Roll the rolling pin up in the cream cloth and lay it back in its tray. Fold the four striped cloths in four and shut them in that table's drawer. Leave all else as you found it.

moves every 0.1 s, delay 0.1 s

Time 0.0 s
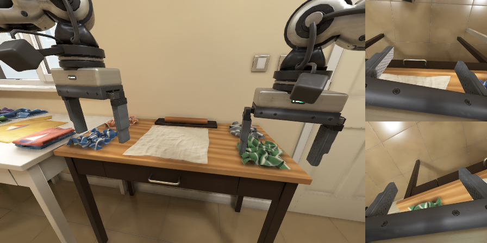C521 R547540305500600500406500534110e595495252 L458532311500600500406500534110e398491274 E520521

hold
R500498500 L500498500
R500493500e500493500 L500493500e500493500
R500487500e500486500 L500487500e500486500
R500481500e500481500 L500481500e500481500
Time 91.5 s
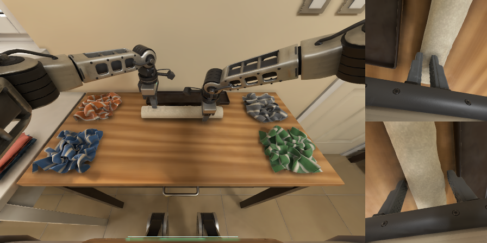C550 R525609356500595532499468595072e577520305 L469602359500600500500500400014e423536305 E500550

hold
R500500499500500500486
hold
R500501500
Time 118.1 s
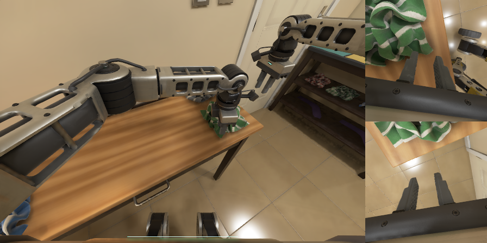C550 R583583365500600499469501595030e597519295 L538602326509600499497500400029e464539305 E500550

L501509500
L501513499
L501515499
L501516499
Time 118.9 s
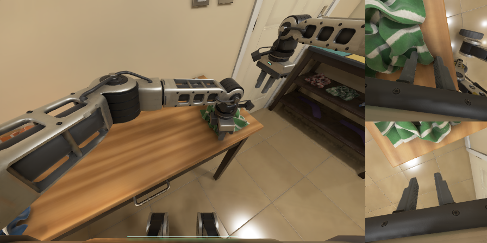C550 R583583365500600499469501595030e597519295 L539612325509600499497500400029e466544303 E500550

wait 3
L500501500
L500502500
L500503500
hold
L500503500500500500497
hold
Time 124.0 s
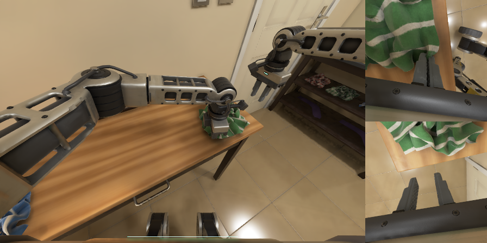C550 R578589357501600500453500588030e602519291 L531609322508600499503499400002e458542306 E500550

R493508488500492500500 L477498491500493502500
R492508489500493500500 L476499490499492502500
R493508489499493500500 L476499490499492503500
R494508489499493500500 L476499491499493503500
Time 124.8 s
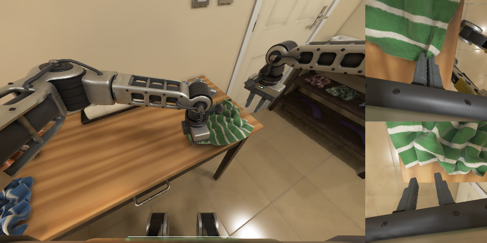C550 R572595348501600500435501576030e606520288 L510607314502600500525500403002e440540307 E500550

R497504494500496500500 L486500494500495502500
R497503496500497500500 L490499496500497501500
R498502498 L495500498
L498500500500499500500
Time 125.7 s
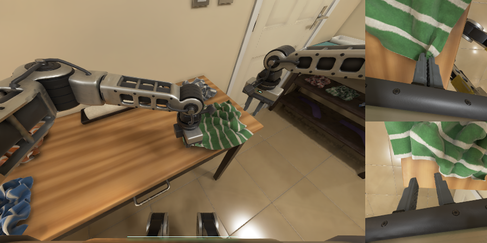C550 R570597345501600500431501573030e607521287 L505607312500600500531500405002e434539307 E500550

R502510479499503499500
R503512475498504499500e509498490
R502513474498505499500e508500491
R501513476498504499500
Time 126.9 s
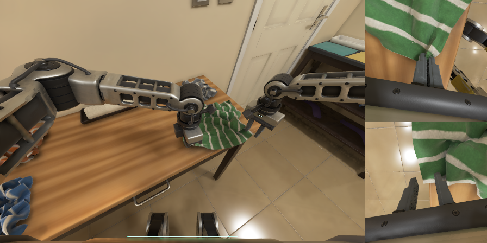C550 R572611328503600495439506579030e613524282 L505607312500600500531500405002e434539307 E500550

R500503501
hold
hold
hold
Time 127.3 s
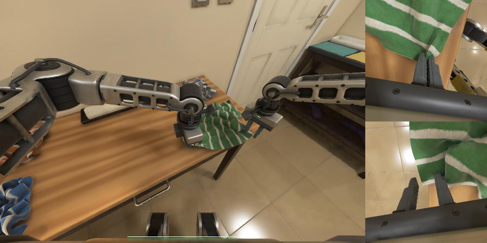C550 R572612329503600495439506579029e612525282 L505607312500600500531500405002e434539307 E500550

hold
R500502500
R500503500
R500504499
R500504500
R499504502
R498504503
R497504504
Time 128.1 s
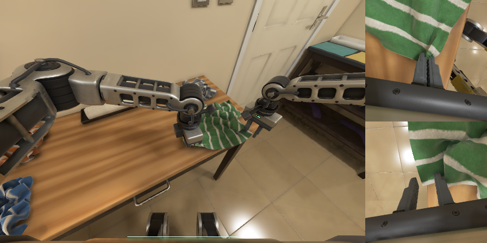C550 R571613329503600496438505579029e612525283 L505607312500600500531500405002e434539307 E500550

R497504505
R496504506
R496504506
R496504506
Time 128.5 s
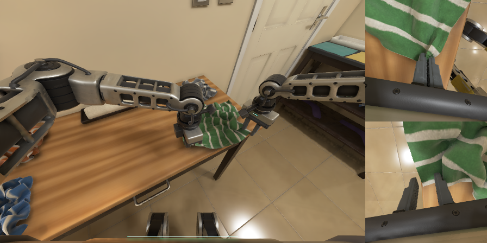C550 R570613332503600496438505579029e610526285 L505607312500600500531500405002e434539307 E500550

R497504506
R497504505
R497504505500500500500
R497504504501500501500
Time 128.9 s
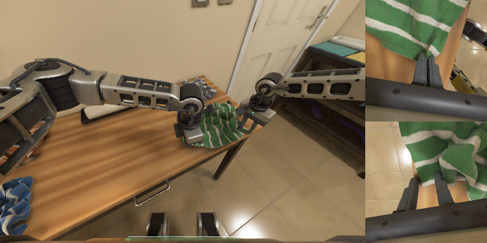C550 R568613334503600496439505579029e608526287 L505607312500600500531500405002e434539307 E500550

R497504504502500501500
R498504503502500501500
R498504502502500501500
hold
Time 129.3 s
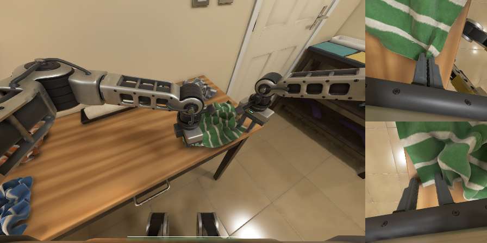C550 R567613336501600500439501579029e608526287 L505607312500600500531500405002e434539307 E500550

R500503500
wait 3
R500504500
R500505500500500500495
R500505500
R500505500499500500496
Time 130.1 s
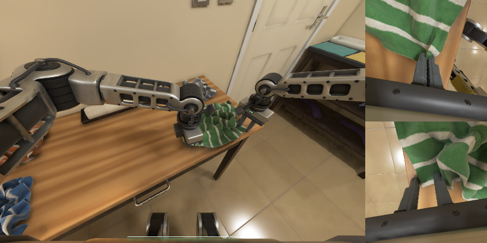C550 R567613336500600501438500579024e608526287 L505607312500600500531500405002e434539307 E500550

hold
R500505500499500499495
R500505501
R500505501499500499495
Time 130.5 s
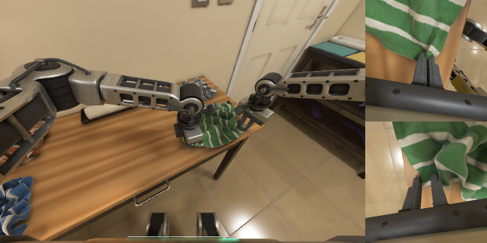C550 R567613337500600500438500579017e608526287 L505607312500600500531500405002e434539307 E500550

hold
R499505500500500500494
R499505501
R500505500499500500497
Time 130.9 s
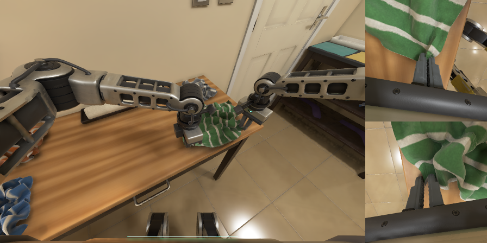C550 R566613337500600500438500579009e608526287 L505607312500600500531500405002e434539307 E500550

R500505500
R500506500500500499495
hold
R500505500499500500500
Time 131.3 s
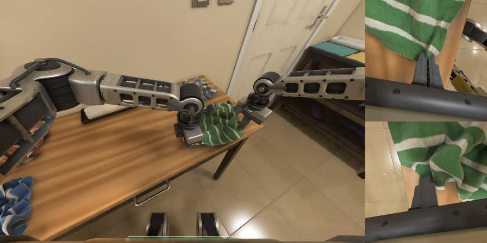C550 R566613338501600500438500579000e607527288 L505607312500600500531500405002e434539307 E500550

hold
hold
hold
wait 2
R500500500
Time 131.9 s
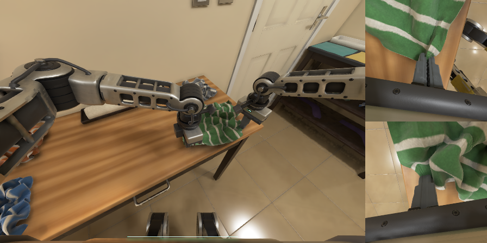C550 R566613338500600500439501579000e607527288 L505607312500600500531500405002e434539307 E500550

R500495500
R500490500
R500487500500500500510
R500489500500499500507
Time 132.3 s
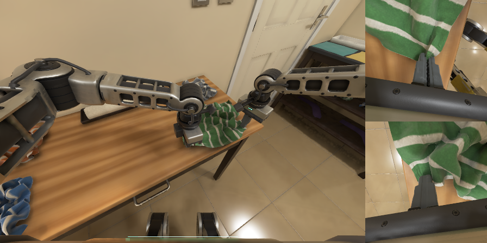C550 R566610338501600499438501579000e607526287 L505607312500600500531500405002e434539307 E500550

R500493500500497500500
R500494500500495500505
R500494500500493500506
R500494500500491500500
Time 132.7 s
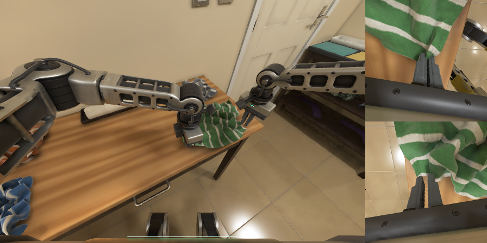C550 R566606338501600499434501575010e608524287 L505607312500600500531500405002e434539307 E500550

R500494500500489500503
R500494500500487500500
R500495500500485500503
R500495500500484500500
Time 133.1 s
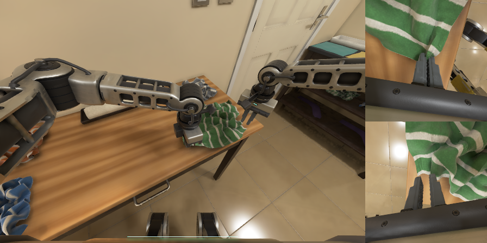C550 R566603338501600500420501559016e609523286 L505607312500600500531500405002e434539307 E500550

R501496500500484500504
R501496500500483500500
R500496500500483500503e500497500
R500496500500483500500e499497501
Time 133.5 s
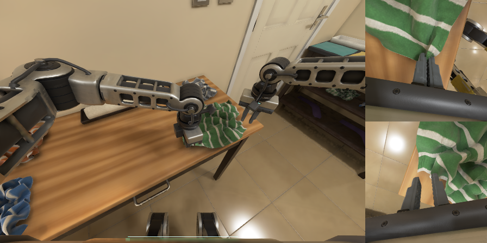C550 R566602338501600500408501540023e609523285 L505607312500600500531500405002e434539307 E500550

R500497500500483500503e500496499
R501497500499483500500
R500496500499484500504
R500497500500485500500
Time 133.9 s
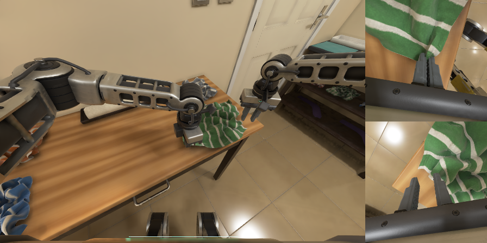C550 R566600338501600499401501514030e609521285 L505607312500600500531500405002e434539307 E500550

R500498500500486500503
R500498500500488500500
R501498500500490500503
R501498500500491500500
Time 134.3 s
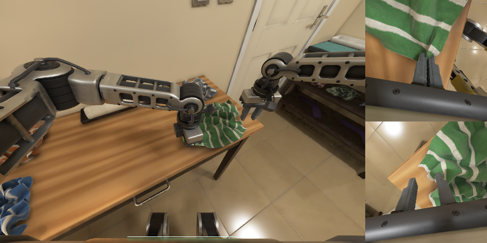C550 R566599338501600500400501494036e609521285 L505607312500600500531500405002e434539307 E500550

R500499500500493500500
hold
R500500500
hold
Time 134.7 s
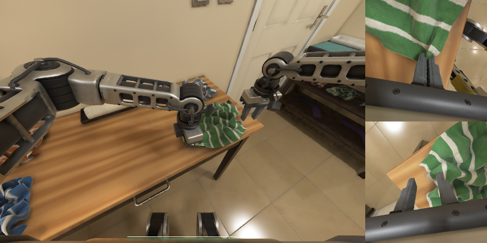C550 R566598338501600500401501486036e610521285 L505607312500600500531500405002e434539307 E500550

hold
R499503499500499500500
R499506498500497500500
R499509497500495500500
R498511496500495500500
R498513496500494500500
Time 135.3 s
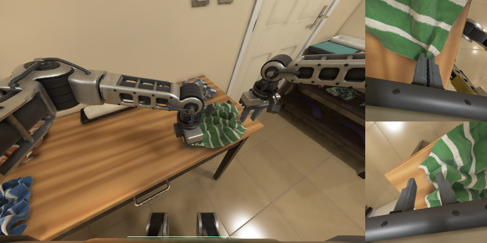C550 R566601336501600500402501481036e610523285 L505607312500600500531500405002e434539307 E500550

R498513496500494500500
R498513495500494500500
R498513496500494500500
R498513496500494500500
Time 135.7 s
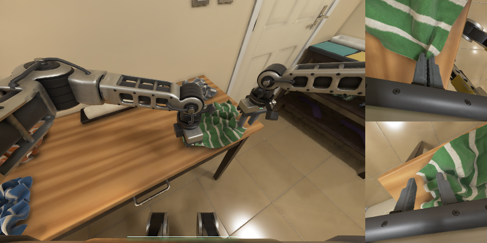C550 R565606335501600500404501473036e609524285 L505607312500600500531500405002e434539307 E500550

R498511496500495500497
R498508497500495500497
R499507498
R500504499500499500500
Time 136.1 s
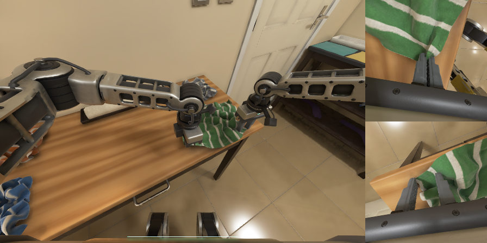C550 R564611333501600500406501465033e609527286 L505607312500600500531500405002e434539307 E500550

hold
hold
R500500500
R500502500
R500504500
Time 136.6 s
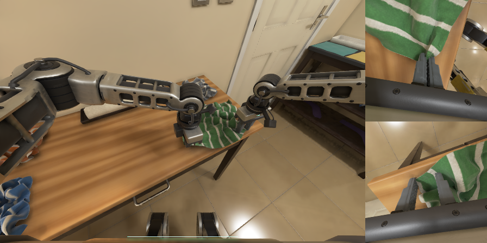C550 R564612333501600500407501464033e609527286 L505607312500600500531500405002e434539307 E500550

R500504500
R500505500500499500496
hold
hold
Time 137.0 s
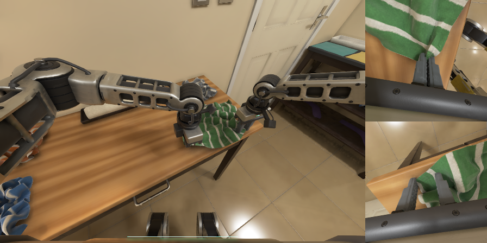C550 R564613333500600500407500464029e609527286 L505607312500600500531500405002e434539307 E500550

hold
R501504500500501500495
hold
hold
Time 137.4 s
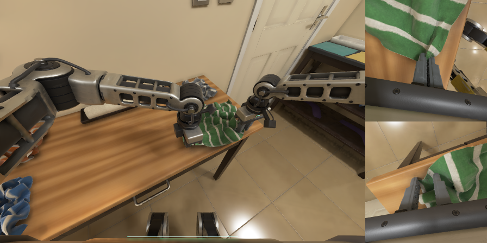C550 R564613333500600500407500464025e609527286 L505607312500600500531500405002e434539307 E500550

hold
R501504500499500500495
hold
R500504499500500500497
R500504499500500499490
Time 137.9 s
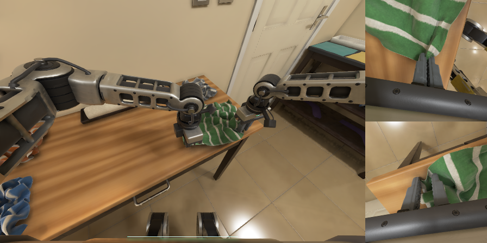C550 R564613333500600500407500464020e609527286 L505607312500600500531500405002e434539307 E500550

R500504499500500500497
hold
R501504499499500500496
hold
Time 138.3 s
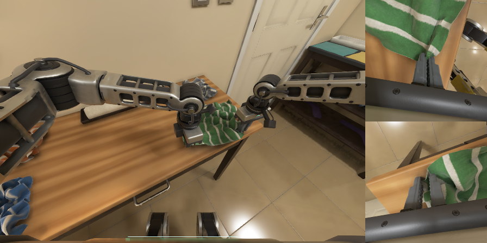C550 R564613333500600500407500464012e609527286 L505607312500600500531500405002e434539307 E500550

hold
R501505499
R501505499500500500496
R501505499500500500504
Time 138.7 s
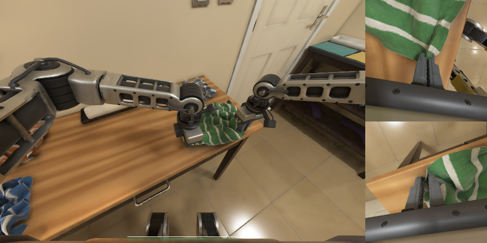C550 R564612333500600500407500464009e609527286 L505607312500600500531500405002e434539307 E500550

R501505499499500500490
R501504499
hold
hold
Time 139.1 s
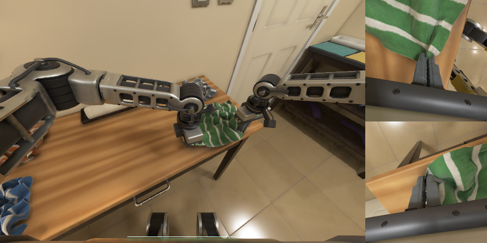C550 R564612333500600500407500464004e609527286 L505607312500600500531500405002e434539307 E500550

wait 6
R501499499499502499500 L499497501
R500494499499505499500 L499494501
R498488500500507500500 L499491501
R498483501500508500500 L498489501
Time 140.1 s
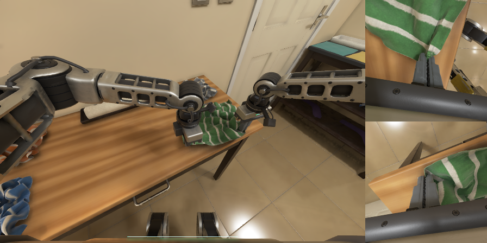C550 R564610333501600500405501468002e609527286 L505605312500600500531500405002e434538307 E500550

R497481501500509500500 L498487501
R496479501500509500500 L498486502
R495478501500510500500 L496484502
R495478500500511500500 L494482502500501500500
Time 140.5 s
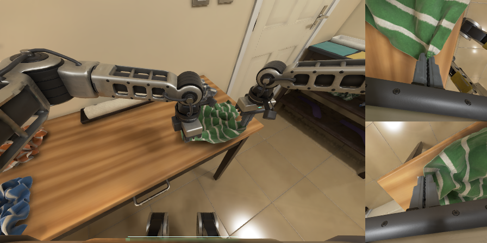C550 R562601334501600500402501482002e610524285 L504599313500600500531500405002e432535307 E500550

R493477499500511500500 L492480503500502500500
R491475499500511500500e497486501 L490478504500503500500
R490474499500512500500 L488476504500503500500
R489473498500512500500 L487474504499503500500
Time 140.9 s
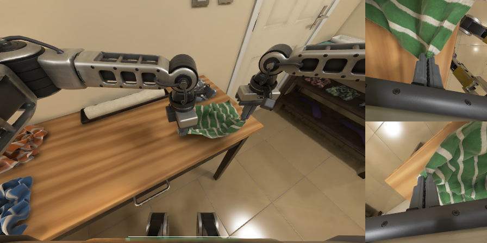C550 R559591333501600500400501499002e609519285 L500590314500600500528500404002e428531306 E500550

R488472498500512500500 L486473504499504501500
R487471498500513500500 L486472505500504501500
R487471497499513500500 L485472505500504500500
R488471497499512500500 L485472505500504500500
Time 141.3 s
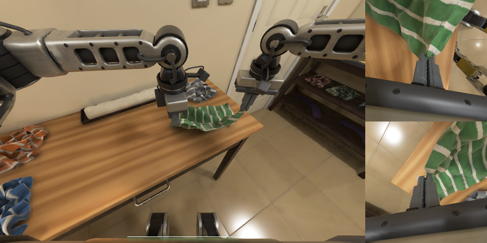C550 R553578332501600500402501519002e607514285 L493578316499600500522500403002e423524305 E500550

R488472497500512500500 L486473505500504500500
R488473497500512500500e493485501 L487473505500504500500
R489472497500511500500e492483500 L487472505500503500500
R489471497500510500500 L487471505500503500500
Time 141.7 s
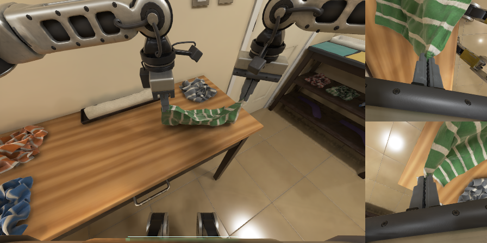C550 R548566331501600499407501536002e604508286 L487565318500600500516500401002e418519302 E500550

R488470497500511500500 L487470505500504500500
R487468497500511500500 L487469506500504500500
R486467496500511500500 L486468506500504501500e493480492
R486467496500511500500 L486467505500504501500e494472489
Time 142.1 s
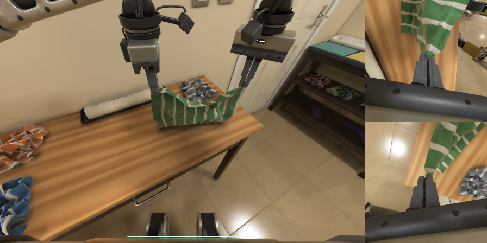C550 R543552329501600499414501551002e600501286 L481551321500600500511500401002e414513300 E500550

R487468496500511500500 L487467505500504500500e494470487
R488469496500511500500 L487468506500503500500e495474487
R488470496500510500500 L487470506500503500500e497476487
R488472496500509500500 L488472505500503500500e499476487
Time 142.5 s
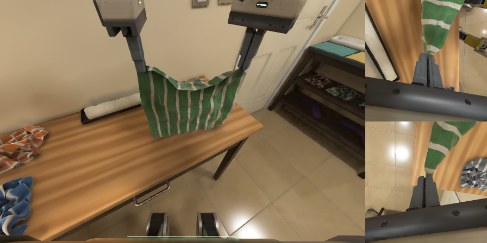C550 R537538328501600499424501565002e595494286 L475537323500600500505500400002e412501295 E500550

R490475496500508500500 L490474505500503500500e500479488
R491478497500507500500 L491477504500503500500e500485491
R492482498500506500500 L493482503e501488492
R494486499500505500500 L494487503500501500500e501488492
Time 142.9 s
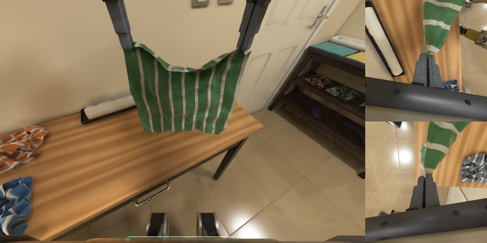C550 R532527326500600499432501574002e590488285 L471526325500600500501500400002e412493290 E500550

R497493499 L497492502
hold
hold
hold
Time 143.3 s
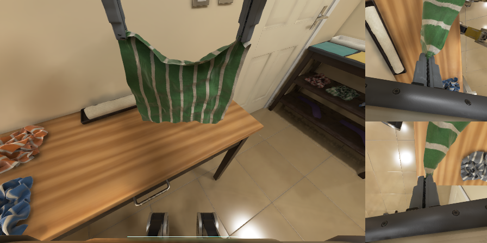C550 R531524326500600499435501576002e588486285 L470523326500600500500500400002e412489288 E500550

hold
L500500500500501500500
hold
hold
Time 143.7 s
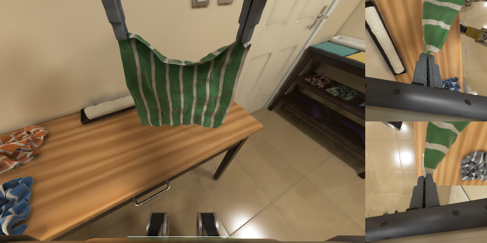C550 R531524326500600499435501576002e588486285 L470523326500600500499500400002e412489288 E500550

hold
hold
hold
hold
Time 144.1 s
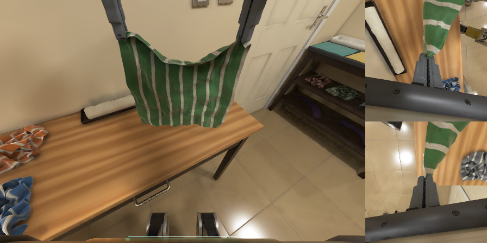C550 R531524326500600499435501576002e588486285 L470523326500600500499500400002e412489288 E500550

hold
hold
hold
hold
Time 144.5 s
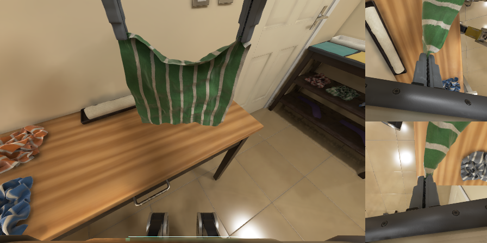C550 R531524326500600499435501576002e588486285 L470523326500600500499500400002e412489288 E500550

hold
hold
hold
hold
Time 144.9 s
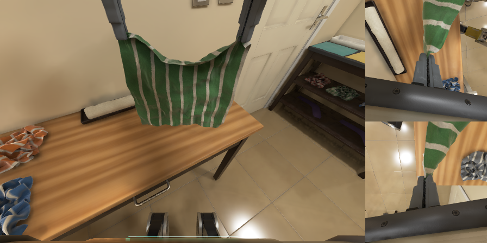C550 R531524326500600499435501576002e588486285 L470523326500600500499500400002e412489288 E500550

hold
B500500502
B500500511
B500500526
L499500499 B500500540
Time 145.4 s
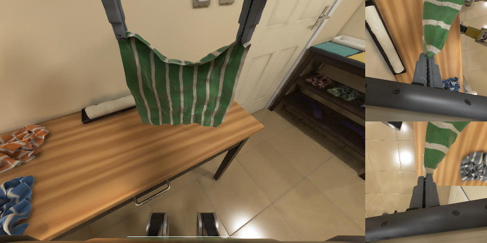C550 R531524326500600499435501576002e588486285 L470523326500600500499500400002e412489288 E500550

L498500499 B500500552
R499500500 B500500561
B500500568
R499500500 L499500500500499500500 B500500570
